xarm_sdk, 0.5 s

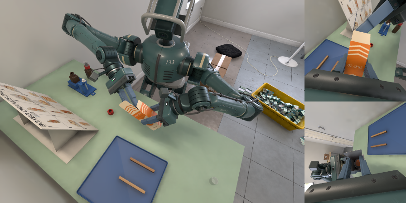R 479 24 263, 51 72 -46, 22 -63 -74, 25. L 473 78 210, 24 -74 -63, -97 -20 -13, 44. Base. Camera 742 188 672, -59 -20 -78, -37 93 5
right.set_servo_cartesian([479.2, 23.7, 262.7, -121.9, -28.7, -18.4])
right.set_gripper_position(192)
left.set_servo_cartesian([472.6, 77.6, 210.3, -168.4, -50.2, -87.2])
left.set_gripper_position(339)
base.move(0.0, 0.0, 0.0)

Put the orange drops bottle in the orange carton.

right.set_servo_cartesian([476.7, 8.6, 273.4, -124.9, -25.3, -12.1])
left.set_servo_cartesian([472.5, 77.8, 210.7, -168.4, -50.2, -87.2])
left.set_gripper_position(325)
